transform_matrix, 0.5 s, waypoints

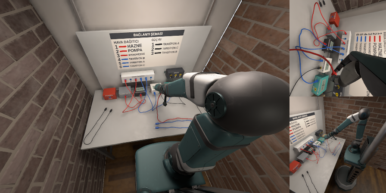R 508 -37 270, 40 -54 -74, 74 67 -9, 3, tips 16 32 124, 17 55 126, 6 45 63. Base. Head -7 50. Camera 17 164 811, 64 -8 -77, -12 -99 0
matrix: -0.544 0.737 0.401 0.508 0.511 0.670 -0.538 -0.037 -0.665 -0.087 -0.742 0.270; gripper: 0.003; thumb: 0.016 0.032 0.124; index: 0.017 0.055 0.126; middle: 0.006 0.045 0.063
base: 0.000 0.000 0.000
head: -0.119 0.874

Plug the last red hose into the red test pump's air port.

matrix: -0.702 0.458 0.546 0.483 0.269 0.879 -0.393 0.107 -0.660 -0.129 -0.740 0.322; gripper: 0.000; thumb: 0.018 0.053 0.116; index: 0.020 0.034 0.116
